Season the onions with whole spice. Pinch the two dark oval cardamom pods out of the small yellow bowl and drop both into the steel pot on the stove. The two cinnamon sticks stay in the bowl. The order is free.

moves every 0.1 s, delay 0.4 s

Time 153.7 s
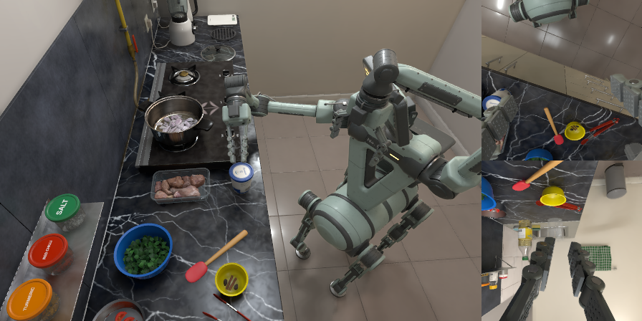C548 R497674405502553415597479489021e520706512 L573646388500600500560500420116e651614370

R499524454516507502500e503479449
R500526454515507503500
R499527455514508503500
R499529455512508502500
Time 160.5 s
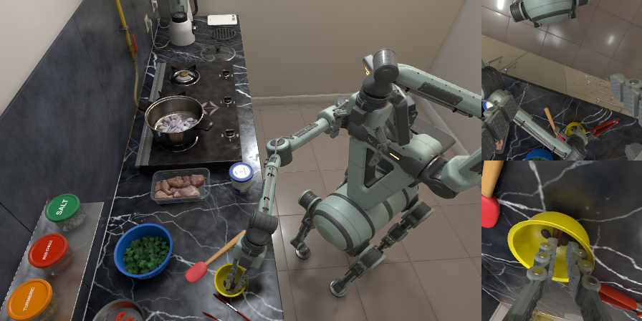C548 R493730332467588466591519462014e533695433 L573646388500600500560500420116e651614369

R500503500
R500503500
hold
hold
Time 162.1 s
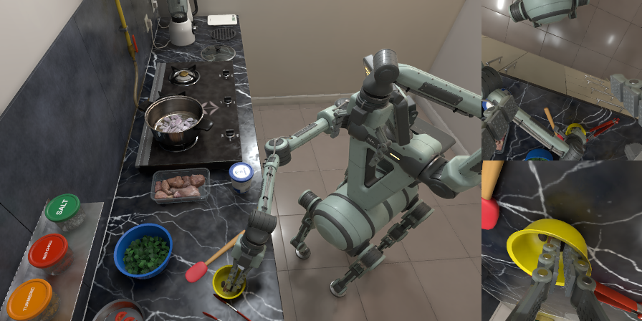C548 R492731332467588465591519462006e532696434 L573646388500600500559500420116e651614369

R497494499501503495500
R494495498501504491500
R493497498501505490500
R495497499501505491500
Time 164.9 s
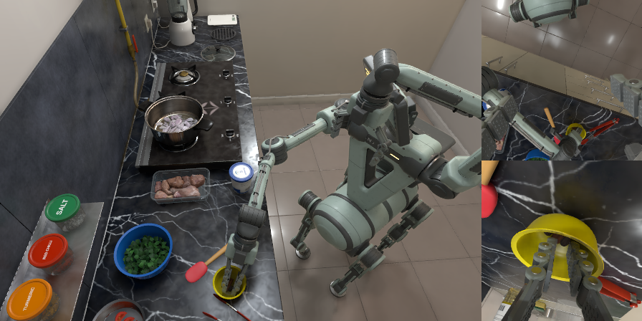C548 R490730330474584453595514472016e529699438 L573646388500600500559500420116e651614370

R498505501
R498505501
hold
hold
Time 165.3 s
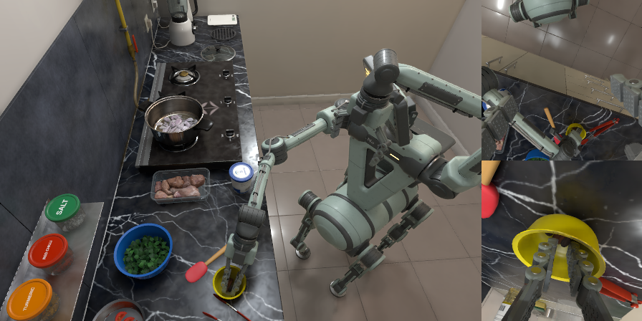C548 R489731330474584453595514472016e529699438 L573646388500600500559500420116e651614370

hold
R498505501501501500492
hold
hold
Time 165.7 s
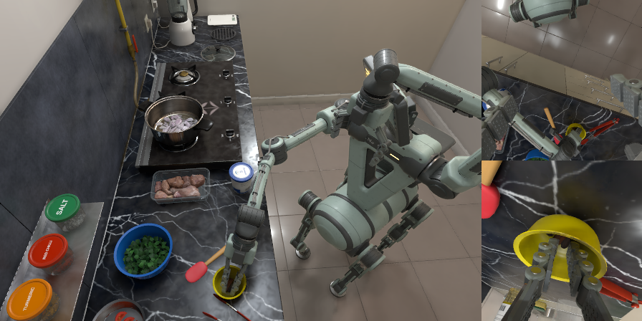C548 R489731330474584453595514472016e529699438 L573646388500600500559500420116e651614370

hold
hold
hold
hold
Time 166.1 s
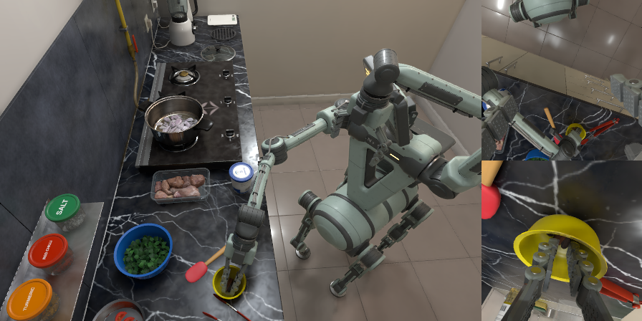C548 R489731330474584453595514472016e529699438 L573646388500600500559500420116e651614370

hold
hold
hold
R500503500
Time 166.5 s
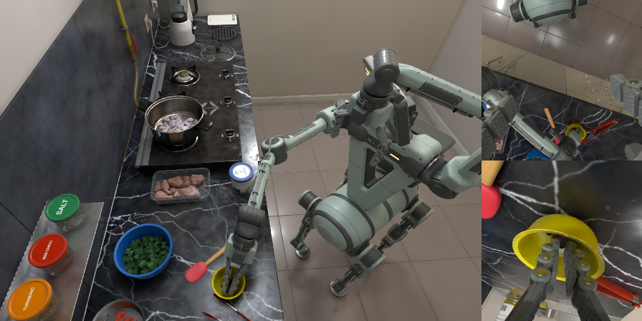C548 R489730330473584453595514472008e529699438 L573646388500600500559500420116e651614370

R500500500
R499496500
R498492501
R500488502501501499500
R501485504501503497500
R501480505502504497500
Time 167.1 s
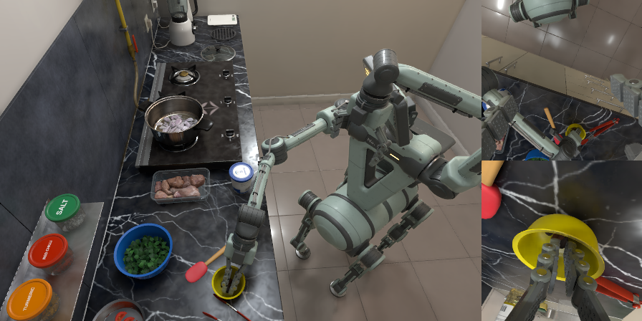C548 R489730330474585454595514472008e529699438 L573646388500600500559500420116e651614370

R501478506503505496500
R501480506503505496500
R501484505502504497500
R500491502
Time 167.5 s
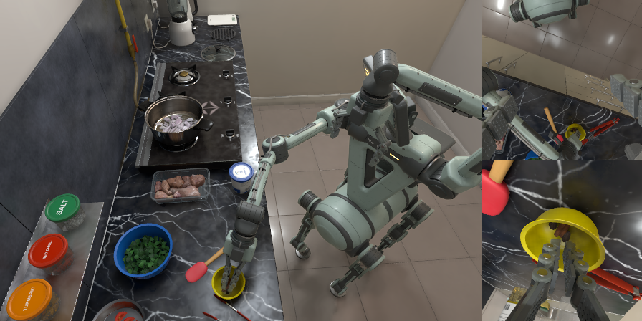C548 R489725331475586455595512470006e530696437 L573646388500600500559500420116e651614370

hold
R500500500
hold
R500501500500500500507
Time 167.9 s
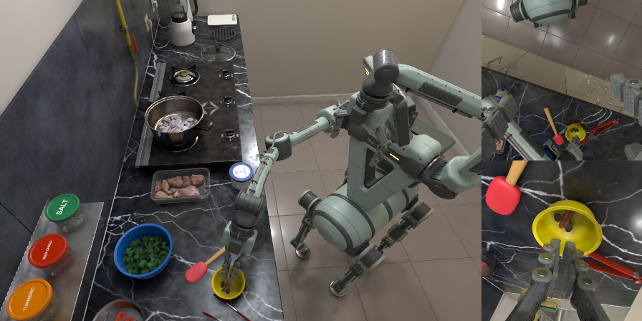C548 R489717334476589460593508464006e532689434 L573646388500600500559500420116e651614370

R501508498501501498500
R502515496503501497500
R503521495504502495500
R503524496504503495500
R501521498503502497500
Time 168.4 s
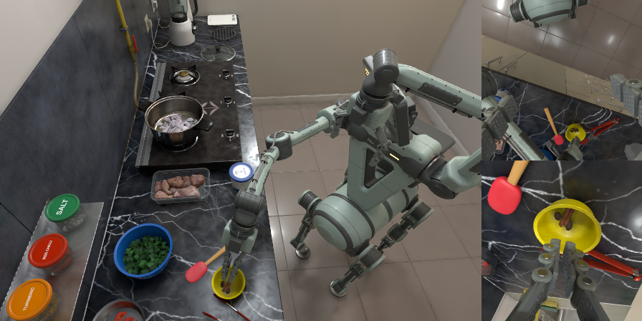C548 R489716334476589460593508463006e532689434 L573646388500600500559500420116e651614370

R500516499
R500511500500500499500
R500507500
R499503500
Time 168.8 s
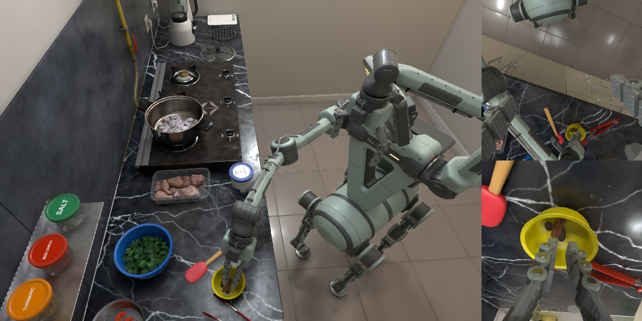C548 R490725332482592465592504461013e537689428 L573646388500600500559500420116e651614370

R500503500
R501503502
R502502504e493502507
R503502505501500500500e493500508
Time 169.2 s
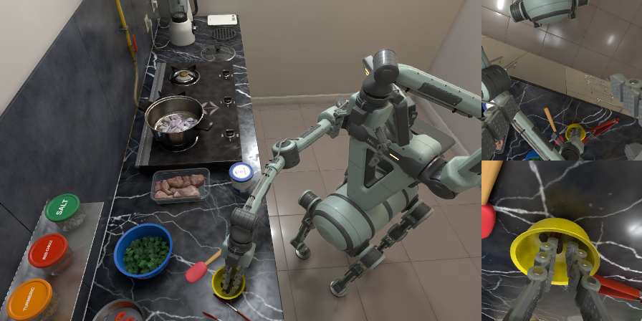C548 R490730332483593466592502460013e538692427 L573646388500600500559500420116e651614370

R504502506501500499500
R504502507502500499500
R503502506502500499500
R502502504
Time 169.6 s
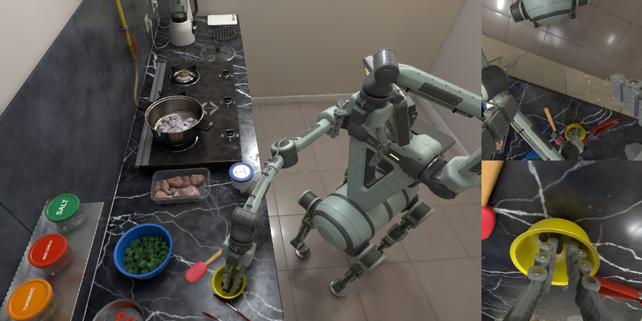C548 R491730333483593466592503460013e536692429 L573646388500600500560500420116e651615370

R501502502501500499500
hold
hold
R502502502
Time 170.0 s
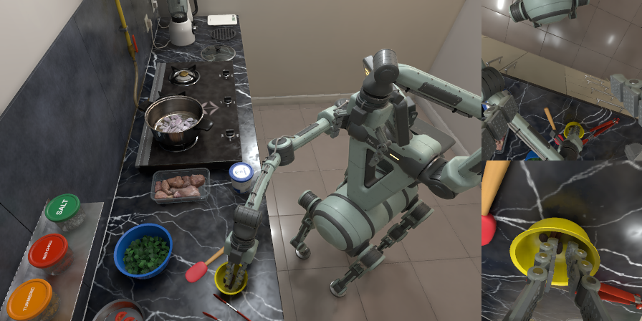C548 R492730335483593468592503460013e534693431 L573646388500600500559500420116e651615370

R504502505501500499500
R506502508502500499500
R508502510503500499500
R509502513503500498500
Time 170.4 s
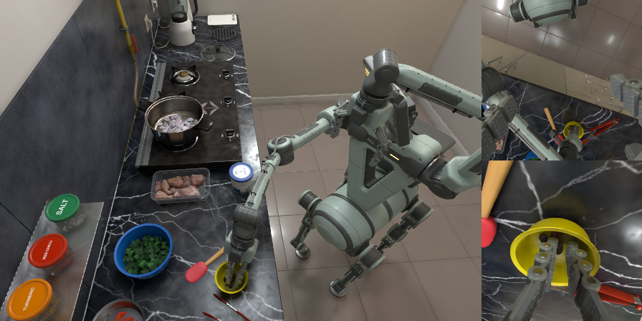C548 R492730336484594469592503460013e534693431 L573646388500600500559500420116e651615370

R510502514503500498500
R510502515503500498500
R510502515504500498500
R509502515504500498500
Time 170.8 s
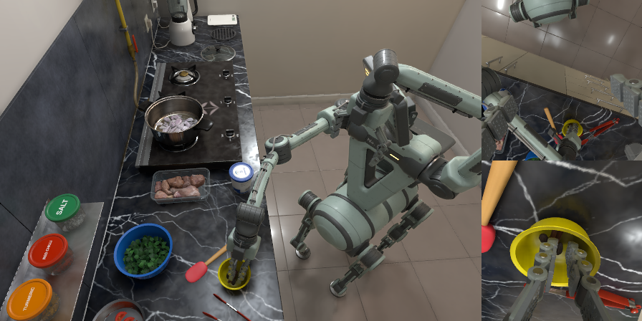C548 R495730339484594471592503460013e532694434 L573646388500600500559500420116e651615370

R510502514503500498500
R508502512503500499500
R507502510503500499500
R506502508
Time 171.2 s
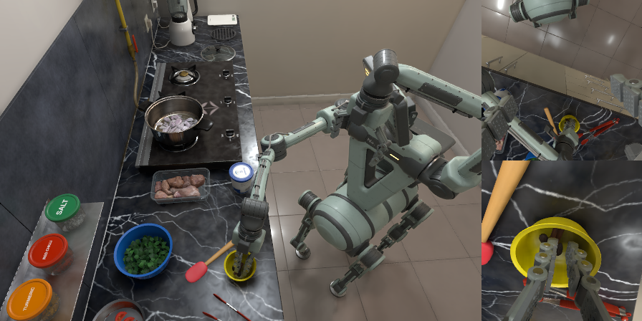C548 R500730346487596476592503460013e528696440 L573646388500600500559500420116e651615370

R504502506502500498500
R502500502505499498500
R501498499508497498500
R500496498510493499500
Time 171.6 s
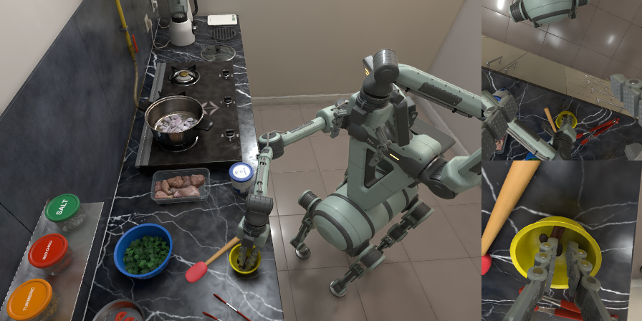C548 R503730350487597479592503460013e526697443 L573646388500600500559500420116e650615370

R498495499511490501500
R498497499512489502500
R499499498511490502500
R500500499507494501500
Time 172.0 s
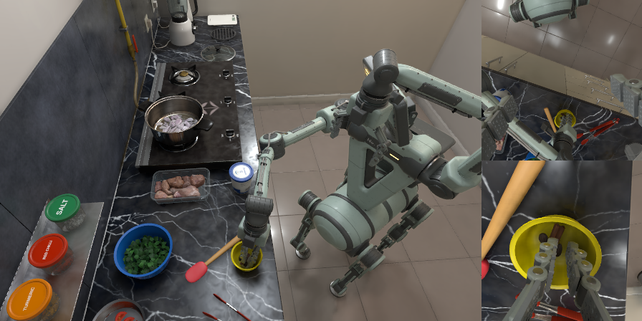C548 R504730351491599488593504464013e530693437 L573646388500600500559500420116e650615370

hold
R499500500
hold
hold
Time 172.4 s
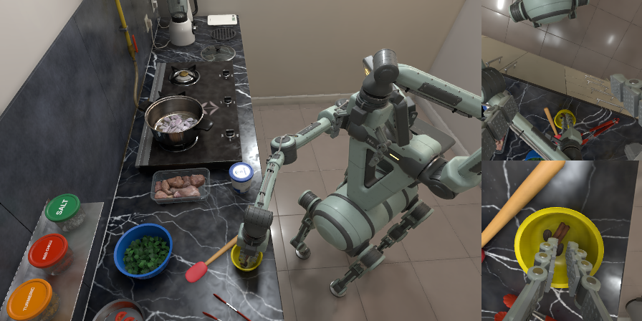C548 R503729351490600502597510478013e537688428 L573646388500600500559500420116e650615370

R499503498502500502500
R497505496504500504500
R498505496503500503500
R499503499
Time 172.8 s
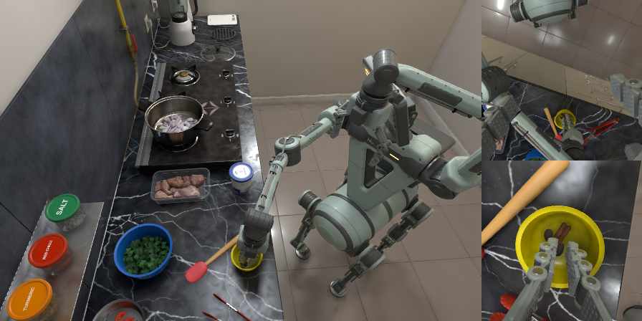C548 R503729351490599504598510480013e539687426 L573646388500600500559500420116e651615370

hold
R500501500
hold
R500500500500501500497
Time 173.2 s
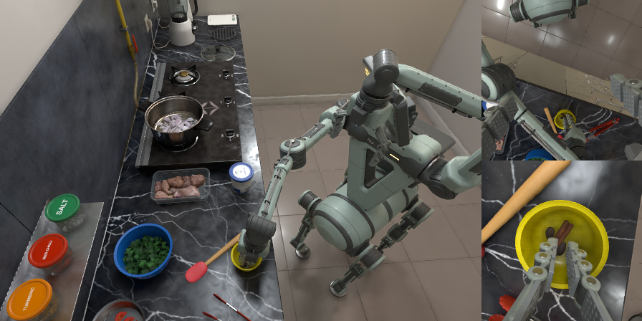C548 R503730350487599508597515481013e543686422 L573646388500600500559500420116e650615370

hold
R500501500
R500502500
R500504500
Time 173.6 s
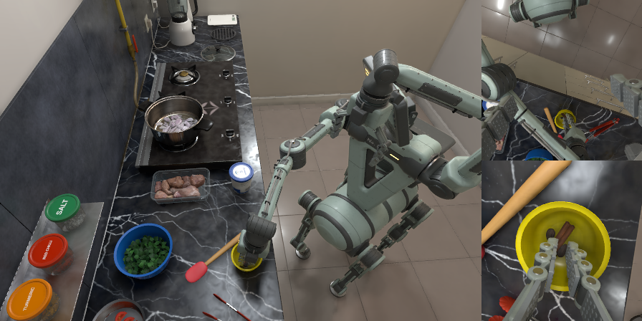C548 R502731350486599508597515481013e543687422 L573646388500600500559500420116e650615370

hold
hold
hold
hold
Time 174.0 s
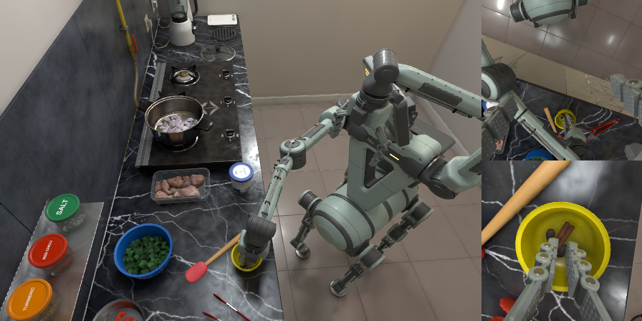C548 R503731350486599508597515480010e543687422 L573646388500600500559500420116e650615370

R500503500501499500503
hold
R500503500500500499500
R499503500500500499496
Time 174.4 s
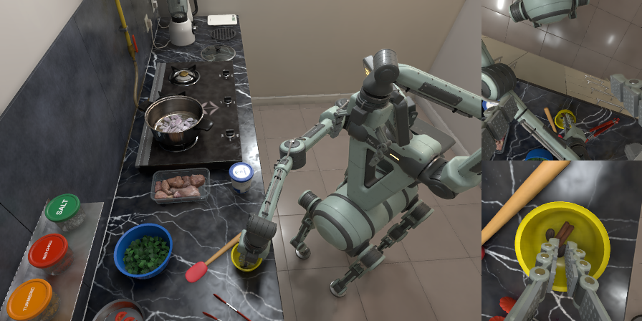C548 R503731350486599508597515480010e543687422 L573646388500600500559500420116e650615370

hold
hold
hold
hold
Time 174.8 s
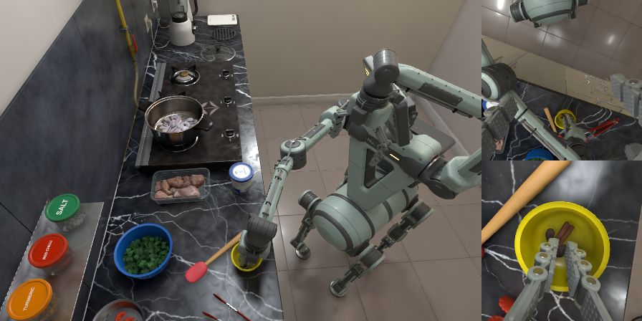C548 R503731350486599508597515481013e543687422 L573646388500600500559500420116e650615370

hold
hold
R500502500
R500499500
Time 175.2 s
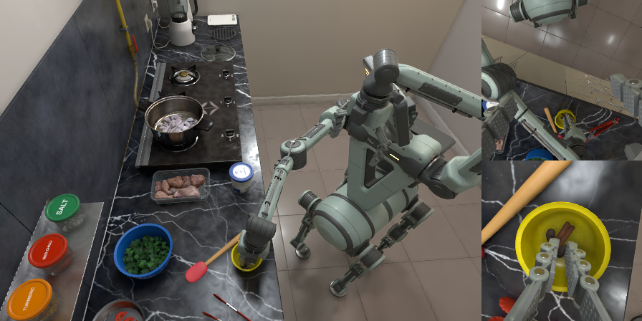C548 R502731350486599508597515481009e543687422 L573646388500600500559500420116e650615370

R500496500499500500500
R500491501498500500500
R501484503496502500500
R501478504494503500500
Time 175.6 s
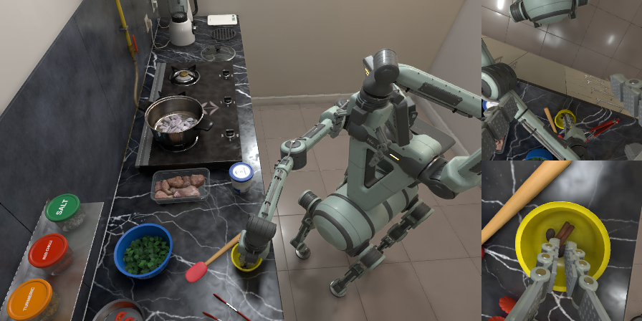C548 R502731350486599508597515481009e543687422 L573646388500600500559500420116e650615370

R500478504494504500500
R500488502
hold
R500501500500500500500
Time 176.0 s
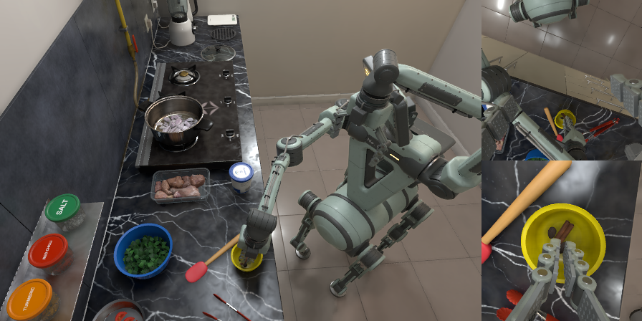C548 R503726350486599504597514478006e540686425 L573646388500600500559500420116e650615370

hold
hold
hold
R500500500500500500505
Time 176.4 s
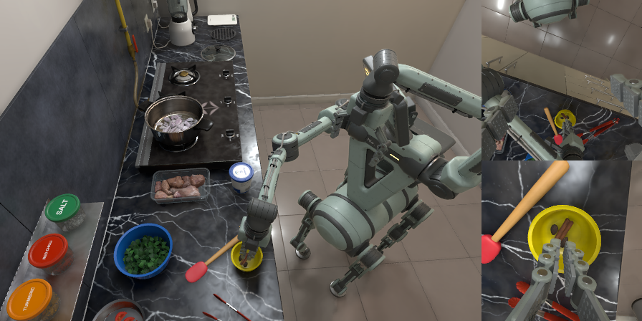C548 R503721351486599500596513475006e537685429 L573646388500600500559500420116e651615370

hold
hold
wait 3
R500503499500501499500
R499507497501503498500
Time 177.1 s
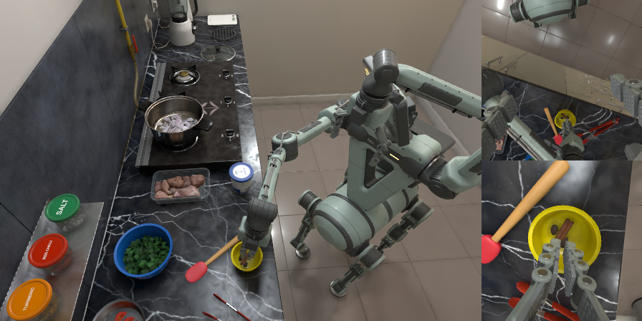C548 R503721351486599500596513475007e537685429 L573646388500600500559500420116e650615370

R499512496501505497500
R499515496501505497500
R499514497501505497500
R500510498
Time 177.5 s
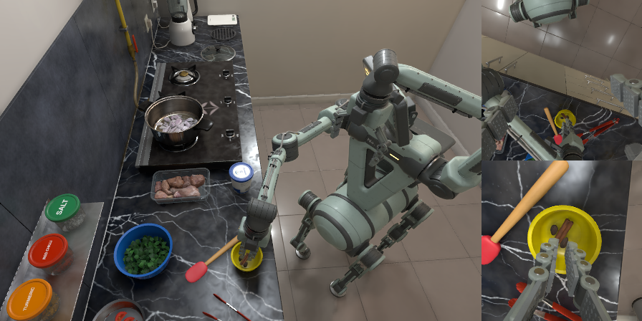C548 R503722351487599500596512474011e537685429 L573646388500600500559500420116e650615370

R500507500
R500506500500500500500
R500505500
R500504500
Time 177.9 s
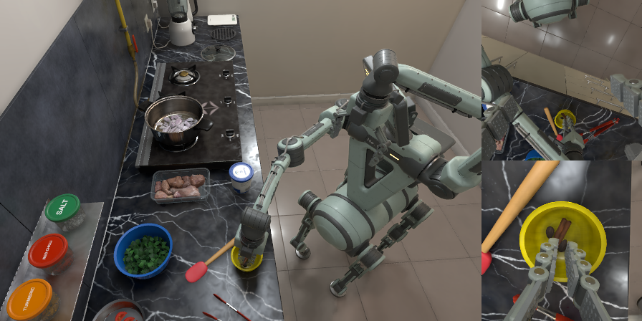C548 R502728350492600502594508467011e541686424 L573646388500600500559500420116e650615370

R500502500501496500500
R501501499502488500500
R501500499502483500500
R501500500502481499500
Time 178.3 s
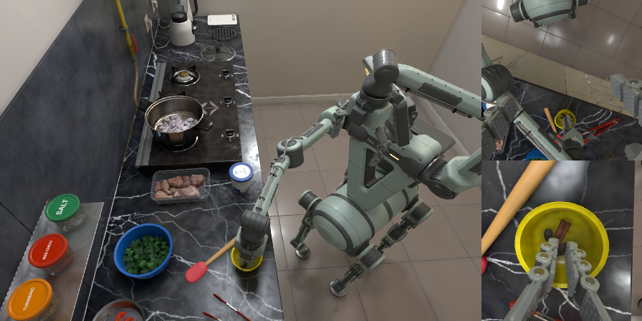C548 R502730350492600503594508467011e541688424 L573646388500600500559500420116e650615370

R501500500502482499500
R502500500502483500500
R501500500502487501500
R500500501501494500500
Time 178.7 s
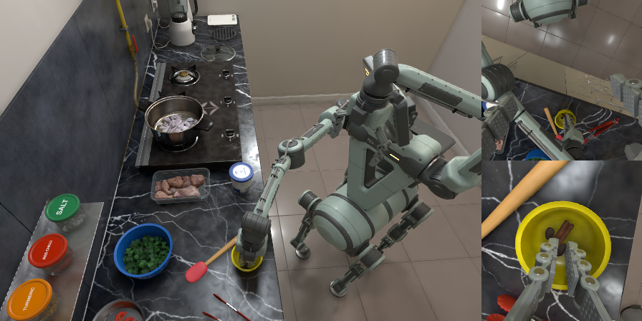C548 R503731349492600504599509485011e542688423 L573646388500600500559500420116e650615370

hold
hold
hold
R501500500502492501500
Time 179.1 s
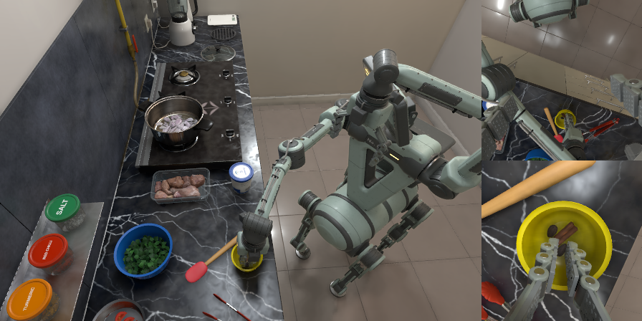C548 R503731349491599505599509508011e542688423 L573646388500600500559500420116e651615370

R501500500504483501500
R502500499504481501500
R501500500504482501500
R502501500504482501500
R502500500504483501500
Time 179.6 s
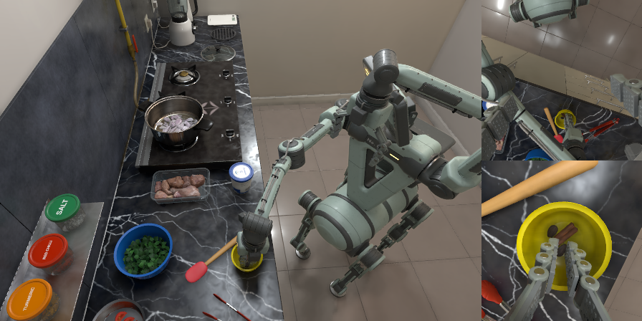C548 R503731350490599505599509513011e542687423 L573646388500600500559500420116e651615370

R502500501503483501500
R501500501503482501500
R501501502503482500500e495498503
R502501501503482500500
